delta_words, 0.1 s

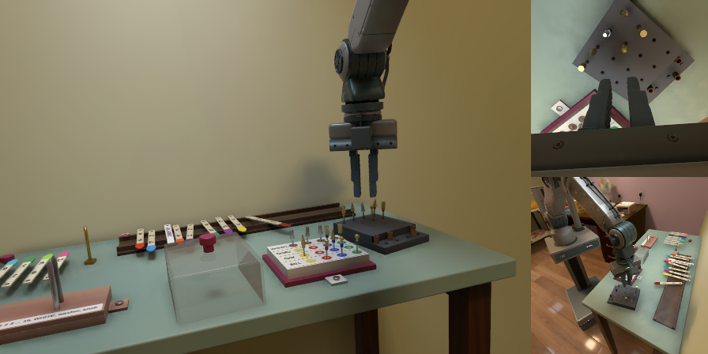R 166 142 665, 0 100 0, 94 0 -33, 15. Camera 232, -1 16 99, 100 8 0

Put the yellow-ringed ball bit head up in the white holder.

R right 18 down 7 away 23 ccw 2
